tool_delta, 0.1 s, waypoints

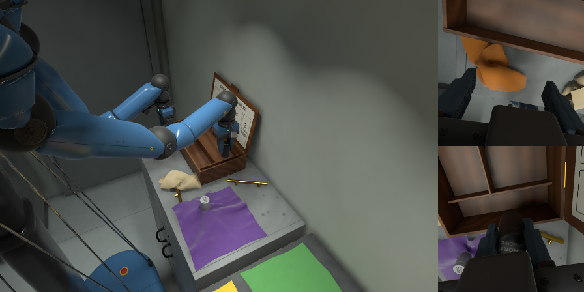R 27 737 854, -1 100 0, 89 1 46, 35. L -236 744 998, 0 100 0, 50 0 -87, 94. Base. Camera 880, 0 65 76, 100 0 0

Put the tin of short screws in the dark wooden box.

R498500500500500500492 L500500500 B500500500
